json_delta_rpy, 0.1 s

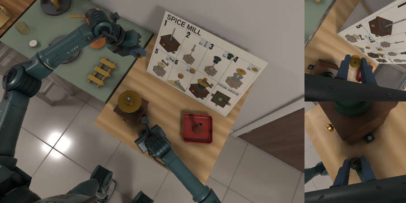R 423 11 25, 18 46 -87, 93 -36 0, 27. L 644 158 221, 30 -41 -86, 36 -79 50, 25. Base. Camera 304 -106 927, 27 17 -95, 52 -86 0

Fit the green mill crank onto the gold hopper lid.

{"right": {"position": {"x": -0.2, "y": 0.2, "z": 20.0}, "rotation": {"roll": -0.6, "pitch": 0.2, "yaw": 0.5}, "grip": 0.16}, "left": {"grip": 0.14}}
